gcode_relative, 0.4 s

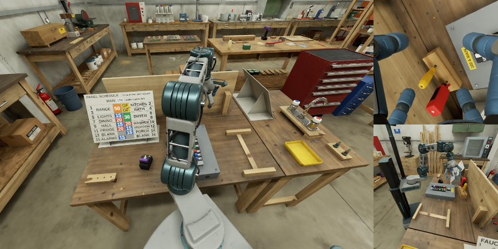R 483 -378 323, 20 -29 -94, 25 94 -23, 100, tips 0 -59 157, 59 0 157, 0 59 158, -59 0 157. Base. Head -38 43. Camera 5 112 752, 58 -45 -68, -61 -79 0

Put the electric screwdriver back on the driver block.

G91 G1 X-31.5 Y-11.1 Z7.1 A0.0 B0.0 C0.0 S100.5
